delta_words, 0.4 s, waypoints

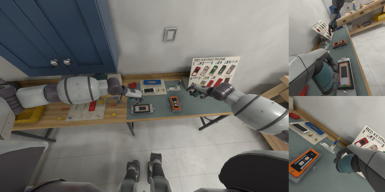R 404 662 437, 0 100 -1, -14 1 99, 0, tips 44 96 117, 40 136 150, 7 50 80. L -58 661 376, 4 100 -9, -91 0 -41, 0, tips 24 -45 133, 27 -70 136, 9 -54 88. Base. Head 2 56. Camera 758, 0 83 56, 100 0 0

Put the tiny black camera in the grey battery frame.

R right 0 open 1t500500500i500499500m500500500 L right 0 open 1t500499499i500502499m500500500 B520432477 E499500
